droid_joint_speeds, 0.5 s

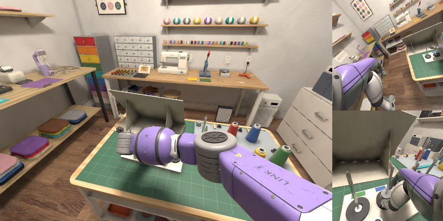R joints 94 2 -95 59 32 -85 143, 640 -11 46, 37 15 -92, 39 -92 1, 13, tips 16 27 124, 15 66 125, 6 45 63, -10 43 56. L joints 152 89 -84 108 92 -95 20, 400 418 441, 0 0 -100, -100 0 0, 40, tips 15 -9 116, 15 -84 116, 7 -43 74, -10 -40 66. Torso joints 436. Base. Camera 171 -17 561, 83 -16 -54, -19 -98 0

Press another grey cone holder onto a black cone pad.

[0.02, 0.02, 0.02, 0.06, 0.01, -0.04, 0.00, 1.00, 0.000, 0.000, 0.000, 0.000, 0.000, 0.000, 0.000, 0.000, 0.000, 0.000, 0.000, 0.000, 0.00, 0.01, 0.00, 0.01, 0.00, 0.00, 0.00, 0.59, 0.000, 0.000, 0.000, 0.000, 0.000, 0.000, 0.000, 0.000, 0.000, 0.000, 0.000, 0.000, 0.000, 0.000, 0.000, 0.000]
